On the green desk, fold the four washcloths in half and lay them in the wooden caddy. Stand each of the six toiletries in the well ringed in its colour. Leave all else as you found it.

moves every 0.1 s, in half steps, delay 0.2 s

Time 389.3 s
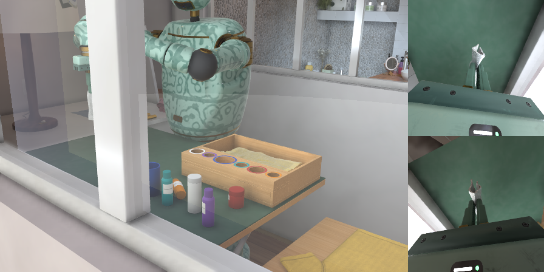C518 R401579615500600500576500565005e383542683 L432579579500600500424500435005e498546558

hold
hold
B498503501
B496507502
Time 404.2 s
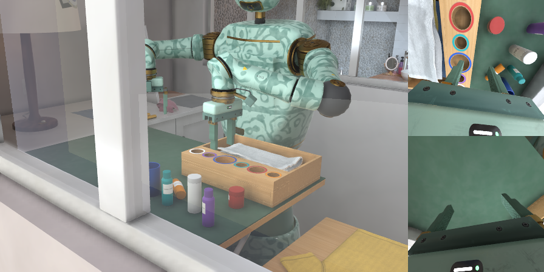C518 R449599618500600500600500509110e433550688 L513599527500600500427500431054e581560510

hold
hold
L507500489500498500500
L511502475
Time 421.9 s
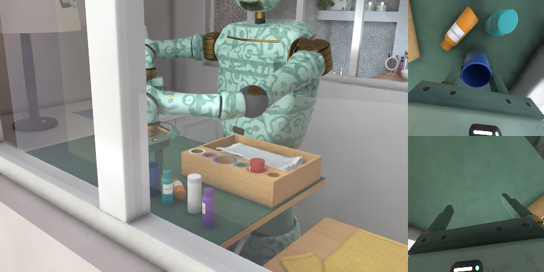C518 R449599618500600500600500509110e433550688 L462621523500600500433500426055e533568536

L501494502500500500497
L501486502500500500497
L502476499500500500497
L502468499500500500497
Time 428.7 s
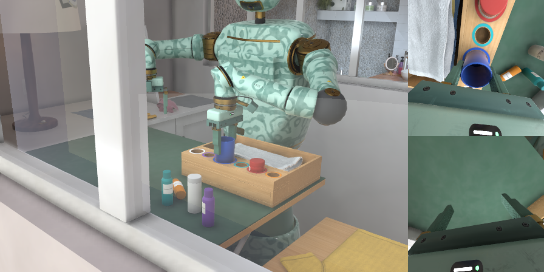C518 R449599618500600500600500509110e433550688 L515607541500600500433500426055e580566512

hold
L501496502
L501492502
L501484502
L502476499
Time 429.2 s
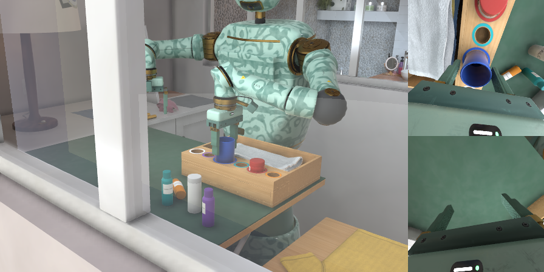C518 R449599618500600500600500509110e433550688 L515607541500600500433500426069e580566512

L502466499
L500460500
L500460500
L501466502
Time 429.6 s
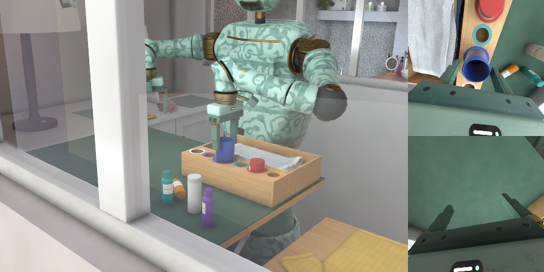C518 R449599618500600500600500509110e433550688 L515602541500600500433500426069e579562511

L497476500499502498500
L492486496497504497500
L481490493495510497497
L470492489492516494500
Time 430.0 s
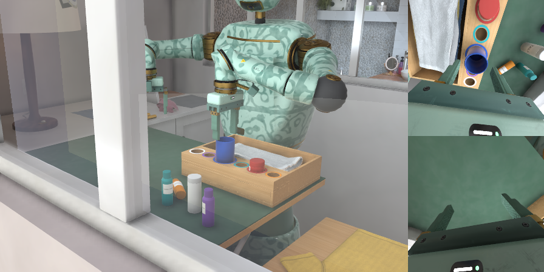C518 R449599618500600500600500509110e433550688 L515595541500600500433500426069e578557510

L461494485489520491496
L455496483488522489500
L453496482485524489500
L455496483484524490500e445474515
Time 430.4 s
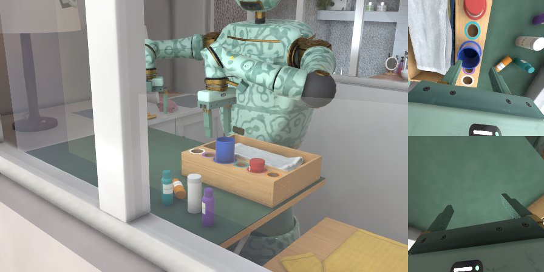C518 R449599618500600500600500509110e433550688 L509593538505600494425500433062e570554511

L457500487484522490497e449478517
L458508488485522492500e453490519
L457518489484522493496e453498522
L455526491481522493500e448498525
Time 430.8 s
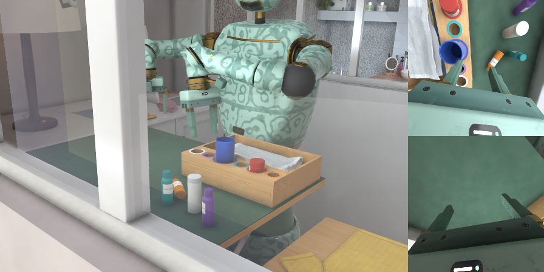C518 R449599618500600500600500509110e433550688 L499593535512598482415501447059e558549514

L457532492481522493500e454508526
L458536494482522494500
L464540491483518496497
L472542492485516497500
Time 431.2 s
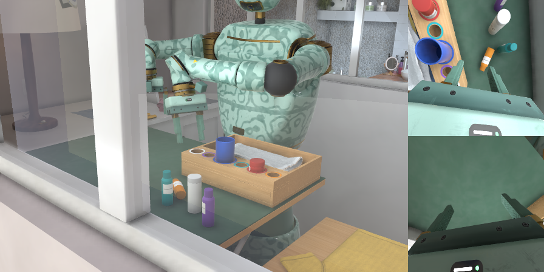C518 R449599618500600500600500509110e433550688 L490598533514594468408501461055e547550520

L481540493489512499500
L488538492492508499500
L494540492494506500500
L495542494496506501500
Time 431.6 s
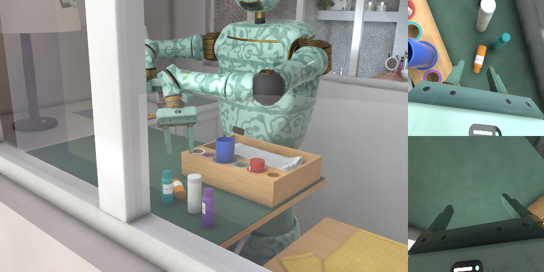C518 R449599618500600500600500509110e433550688 L483606531513589456404500472052e542557524

L495542494497504500497
L495540494497504500497
L496534495497502500500
L500526497497502500500e504528507
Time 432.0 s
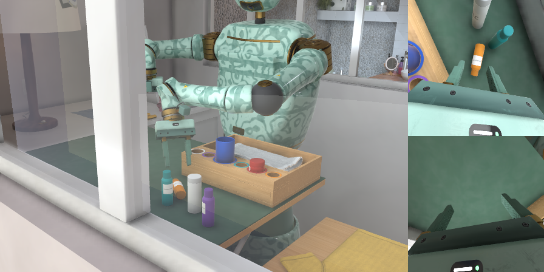C518 R449599618500600500600500509110e433550688 L482615529512587453403500476049e542565527

L502516499
L500506500
hold
hold
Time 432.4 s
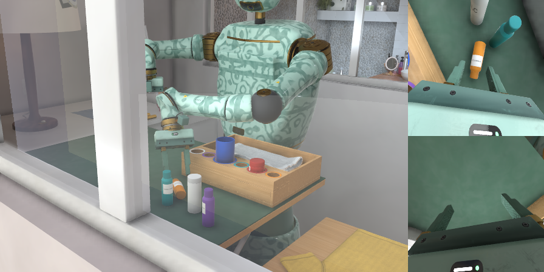C518 R449599618500600500600500509110e433550688 L481621528512587451403501478049e542570528

hold
L502506496
L504514492
L502520487
L503520485
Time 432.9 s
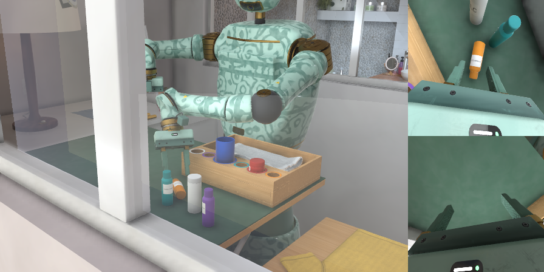C518 R449599618500600500600500509110e433550688 L481622528511587451403500478049e542571528

L502520487
L504520489
L502516490
L502512490
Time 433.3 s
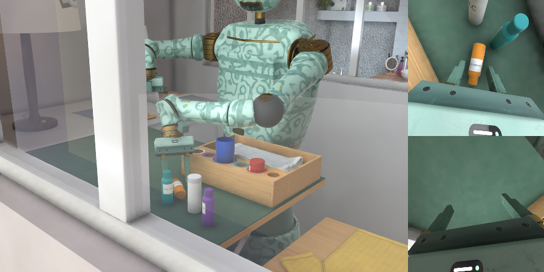C518 R449599618500600500600500509110e433550688 L481626525512587451403500478049e544573529

L502512493
L503510495
L503506497
L502504499
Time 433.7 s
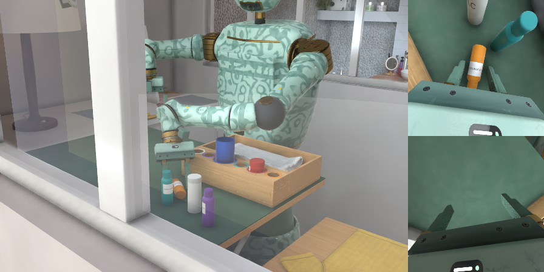C518 R449599618500600500600500509110e433550688 L482630523512587451403500478049e544575529

hold
L500500500
hold
hold
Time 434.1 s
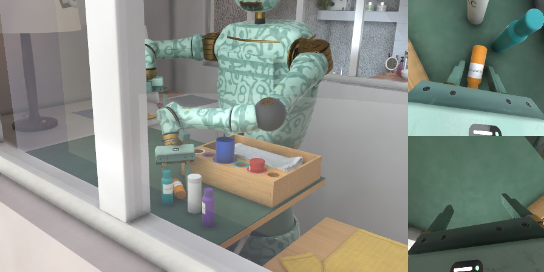C518 R449599618500600500600500509110e433550688 L482631522512587451403500478049e545576529

L500498500500498500495
hold
L501498502500500500495
hold
L502500499500500500495
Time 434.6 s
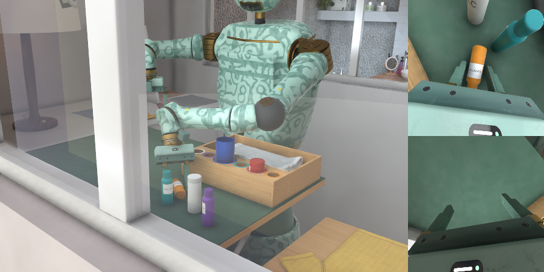C518 R449599618500600500600500509110e433550688 L482631522512587451403500477039e545576529

hold
L500500500500500500495
hold
L501498502498500501495
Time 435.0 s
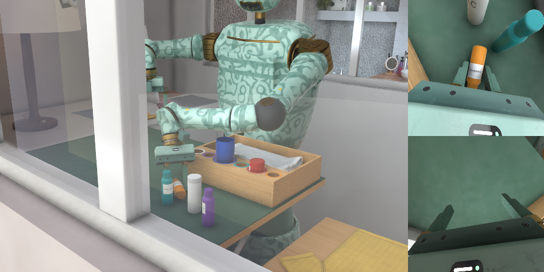C518 R449599618500600500600500509110e433550688 L482631522512587451403500477029e545576529

hold
hold
hold
L500490500
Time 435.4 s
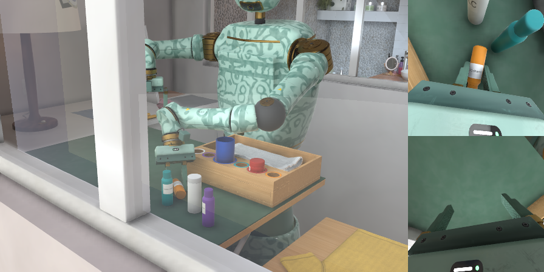C518 R449599618500600500600500509110e433550688 L482631522511586451403500477029e545576529

L500480500
L500470500
L501464502
L501458502
L500454500
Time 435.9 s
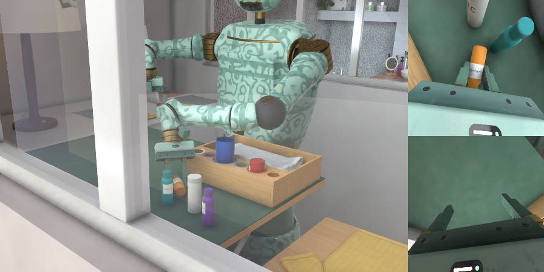C518 R449599618500600500600500509110e433550688 L482627522511586451403500477029e545574528

L500452500
L502452499502500499500
L503452500504498499500
L506450500507498502500
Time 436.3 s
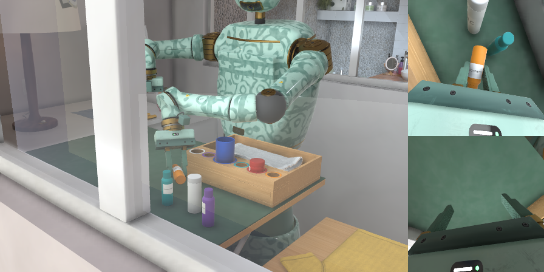C518 R449599618500600500600500509110e433550688 L482618522511586451403500477029e544569526

L508448501511496504500
L510448499517494504500
L512452498519492504500
L513460500519492504500
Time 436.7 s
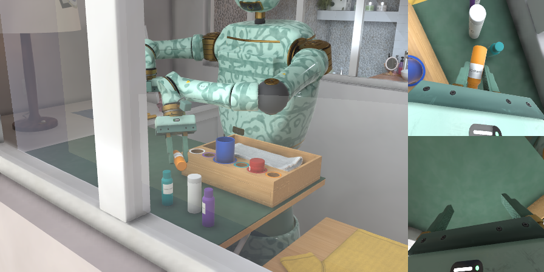C518 R449599618500600500600500509110e433550688 L483608522511589456403500476029e545561523

L517470499519490504500
L521476498521490506500
L528482492522488508500
L532482488522488508500e546504480
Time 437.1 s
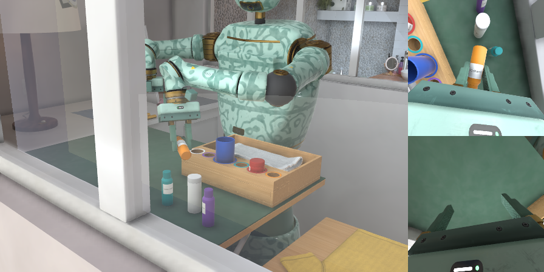C518 R449599618500600500600500509110e433550688 L486599522510595469405500470029e549555519

L537484487523486509500
L541484486525484511500
L544486484525484511500
L547488484526484512500
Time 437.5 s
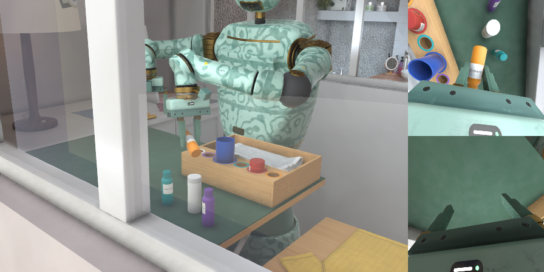C518 R449599618500600499600500509110e433550688 L492596520506599486408500461029e559555514

L547490484524484513500
L548492486526484515500
L547494487526484515500
L547496487524484516500
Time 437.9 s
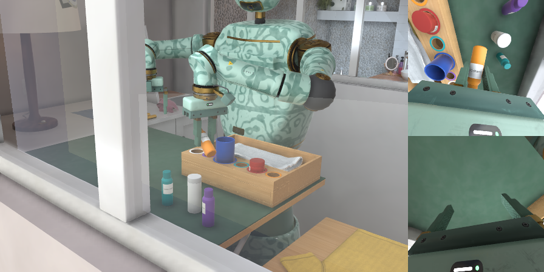C518 R449599618500600500600500509110e433550688 L501593516497600505413500451029e573557510

L546496490524484516500
L549498493524482516500
L551498496524482519500
L554498496525482521500
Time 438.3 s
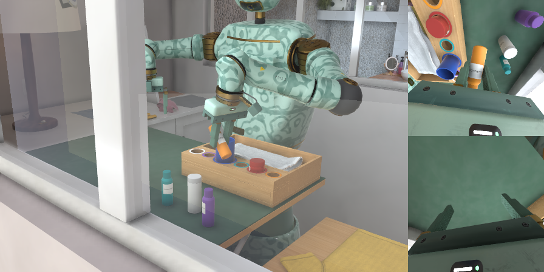C518 R449599618500600500600500509110e433550688 L511593514483596522420500441029e590559510

L557498496525484523500
L557500499525484523500
L557500499523482525500
L555500500522484523500
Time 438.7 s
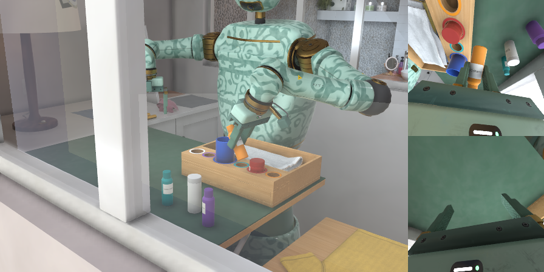C518 R449599618500600499600500509110e433550688 L523593513465587536428500431029e610559513

L551498501521486522500
L547500502518486521500
L539502503515488521500
L533502501513490518500
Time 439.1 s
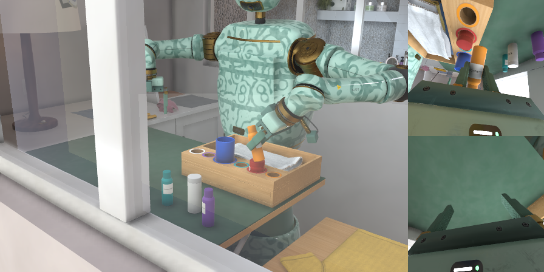C518 R450599618500600499600500509110e433550688 L534593512447573544437500423029e629550520

L523502499508492512500e520480514
L516504500506496508500e515500511
Re500502500 L510504502504498505500e512514508
Re502500499 L510506502504498505500e513520510
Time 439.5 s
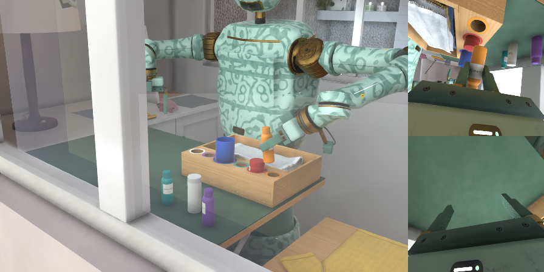C518 R449599618500600500600500509110e433550688 L541594512435561545443500418029e636540525

Re502500499 L508504501502498506500e513522510
Re500502500 L511510504504498505500e512526511
Re500502500 L510512502505498506500e513528512
L510512502504496507500e513528515
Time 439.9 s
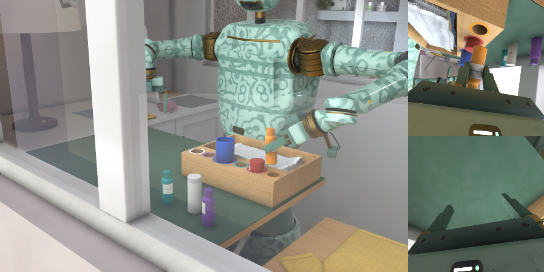C518 R449599618500600500600500509110e433550688 L543595513431557545445500417029e639544527

Re500502500 L510514502504496507500e512528514
L508514504504498505500e510524512
L506508500503500503500e502518506
L504506502501500502500e503508503
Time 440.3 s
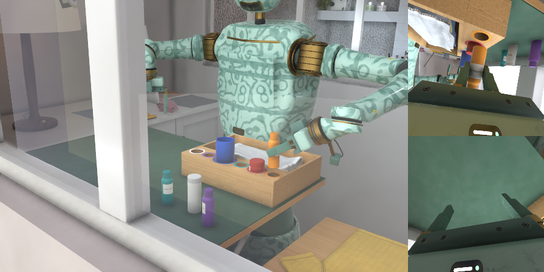C518 R449599618500600500600500509110e433551688 L545598513428552545447500415029e641550529

hold
hold
L498498501
L498502501
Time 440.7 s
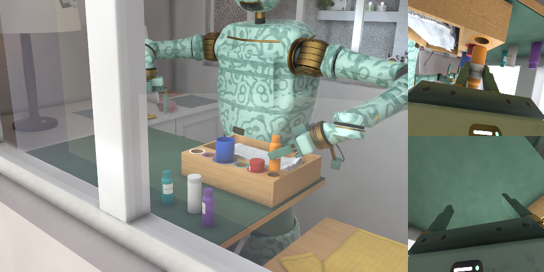C518 R449599618500600500600500509110e433551688 L546599513427550546447500415029e642552530

L498506501
L500508500
L501508502
L500508503
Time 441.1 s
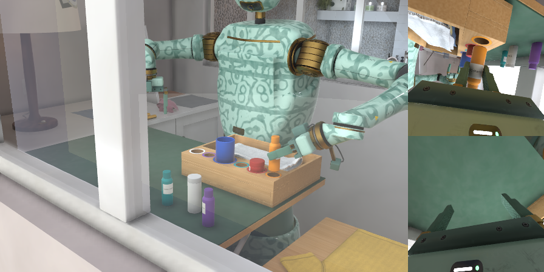C518 R449599618500600500600500509110e433551688 L546600513427550546447500415029e642552530

L498508501
L498506501
L500504500
L501504502
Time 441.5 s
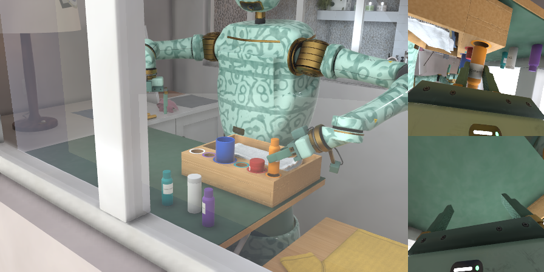C518 R449599618500600500600500509110e433551688 L545602513427550546447500415029e641551529

hold
hold
hold
L500500500e500510503
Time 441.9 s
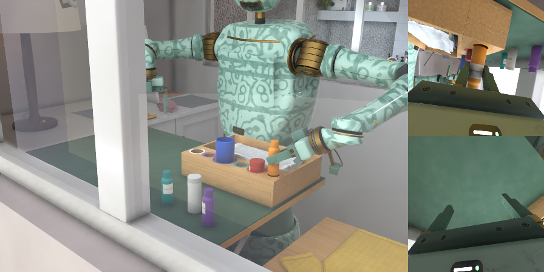C518 R449599618500600500600500509110e433551688 L545603514427550546447500415029e641551529

L500502500e501508502
L500502500
L501506502
L500504500
